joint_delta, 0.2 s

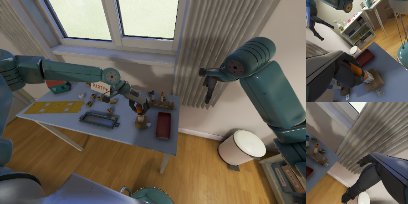R joints 73 19 -45 105 33 -109 50, 565 -107 247, 0 0 -100, 100 0 0, 96, tips 15 -12 123, 21 106 124, 4 106 125. L joints 111 55 -119 108 117 -40 -44, 466 185 123, 0 1 -100, -19 98 1, 21, tips 15 -30 124, 24 -65 125, 6 -66 125. Torso joints 253. Base. Camera 166 23 547, 66 20 -73, 29 -96 0

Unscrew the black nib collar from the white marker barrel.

R502499500500500498500500 L592499387579312613838485t502482494i498509497m500508497 T499 B500500500
